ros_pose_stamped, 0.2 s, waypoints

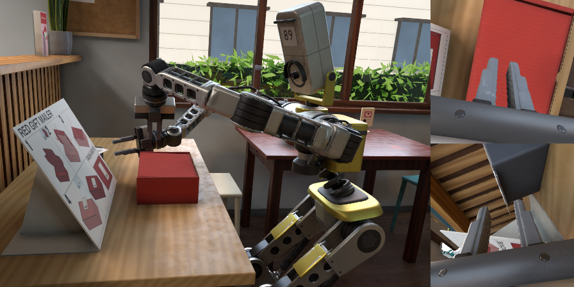R 669 -148 84, 95 28 -13, -16 7 -98, 30. L 545 24 171, 0 -42 -91, -100 1 0, 13. Base. Camera 565 1104 424, -18 -95 -25, -98 17 5
right_pose: {position: {x: 0.6691, y: -0.1481, z: 0.0835}, orientation: {x: -0.576, y: 0.484, z: -0.364, w: 0.548}}
right_gripper: {position: 0.0302}
left_pose: {position: {x: 0.5451, y: 0.0240, z: 0.1712}, orientation: {x: 0.687, y: -0.694, z: 0.152, w: 0.154}}
left_gripper: {position: 0.0129}
base: {forward: 0.0000, left: 0.0000, turn_left: 0.000}

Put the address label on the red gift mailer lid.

right_pose: {position: {x: 0.6870, y: -0.1435, z: 0.0815}, orientation: {x: -0.577, y: 0.483, z: -0.364, w: 0.548}}
left_pose: {position: {x: 0.5450, y: 0.0240, z: 0.1710}, orientation: {x: 0.687, y: -0.694, z: 0.152, w: 0.154}}
base: {forward: 0.0002, left: 0.0001, turn_left: 0.000}
